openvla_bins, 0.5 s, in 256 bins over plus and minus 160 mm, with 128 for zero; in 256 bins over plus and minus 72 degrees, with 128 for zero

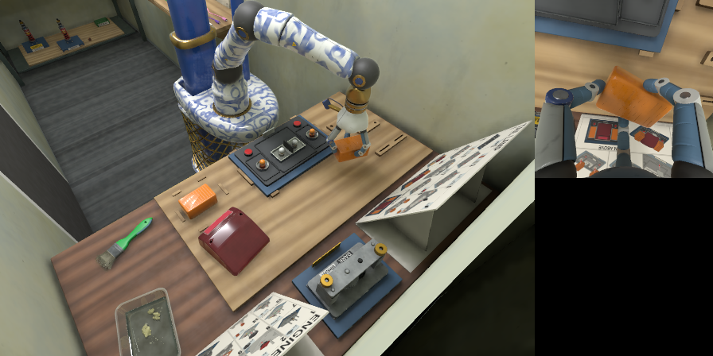R 242 -98 958, 3 63 78, 95 -25 17, 62, tips 0 -37 146, 34 20 146, -35 19 146. Base. Camera 1574, -2 -62 -79

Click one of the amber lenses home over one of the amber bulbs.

88 80 159 129 167 178 84 128 128 128 128 128 128 128 128 128 128 128 128
